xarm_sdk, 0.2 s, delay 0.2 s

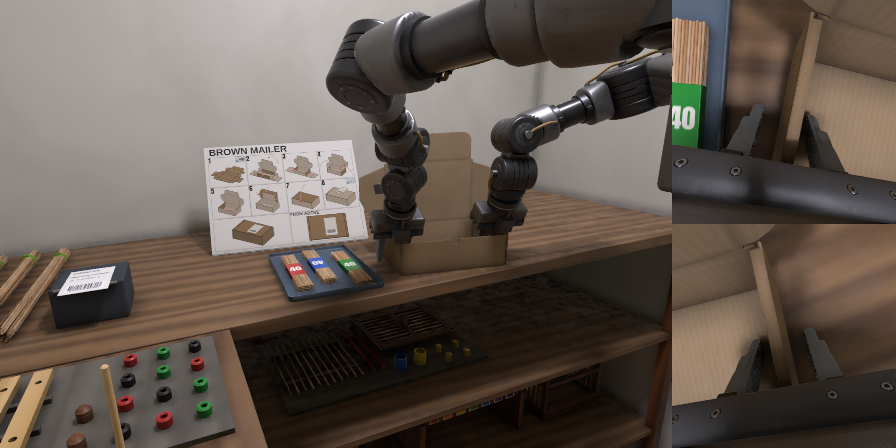R 623 -90 27, 43 -13 -89, -27 -96 1, 45. L 683 144 27, 43 -12 -89, -27 -96 0, 45. Base. Camera -121 651 362, 88 -40 -26, -43 -90 -4
right.set_servo_cartesian([623.4, -90.5, 27.1, 179.6, -26.6, -15.7])
right.set_gripper_position(348)
left.set_servo_cartesian([682.8, 143.6, 26.6, 179.8, -26.6, -15.4])
left.set_gripper_position(348)
base.move(0.0, 0.0, 0.0)

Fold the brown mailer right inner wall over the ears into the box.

right.set_servo_cartesian([623.6, -90.7, 26.6, 179.6, -26.8, -15.7])
left.set_servo_cartesian([681.0, 144.7, 26.4, 179.8, -26.6, -15.4])
